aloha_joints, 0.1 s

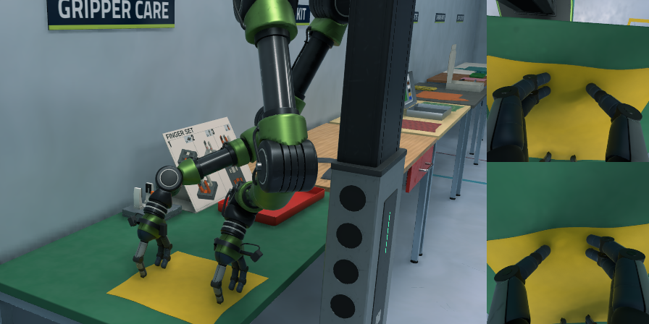R joints -50 20 51 35 -43 122, 386 216 17, 0 0 -100, -3 -100 0, 54, tips 0 -35 145, 12 36 146, -12 35 146. L joints -48 -39 106 -27 -97 -40, 145 223 17, 0 -1 -100, 4 100 -1, 54, tips 0 37 146, 12 -34 147, -12 -34 147. Torso joints 784. Base. Camera -474 1321 697, 46 -85 -26, -88 -48 4
[-0.836, -0.684, 1.847, -0.468, -1.684, -0.697, 0.42, 0.000, 0.037, 0.146, 0.012, -0.034, 0.147, -0.012, -0.034, 0.147, -0.880, 0.350, 0.892, 0.607, -0.753, 2.135, 0.42, 0.000, -0.035, 0.145, 0.012, 0.036, 0.146, -0.012, 0.035, 0.146, 0.784, 0.000, 0.000, 0.000]

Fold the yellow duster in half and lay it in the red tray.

[-0.831, -0.681, 1.834, -0.470, -1.677, -0.698, 0.31, 0.000, 0.037, 0.145, 0.012, -0.030, 0.146, -0.012, -0.029, 0.147, -0.880, 0.353, 0.878, 0.611, -0.747, 2.128, 0.39, 0.000, -0.036, 0.146, 0.012, 0.034, 0.147, -0.012, 0.030, 0.146, 0.783, 0.000, 0.000, 0.000]
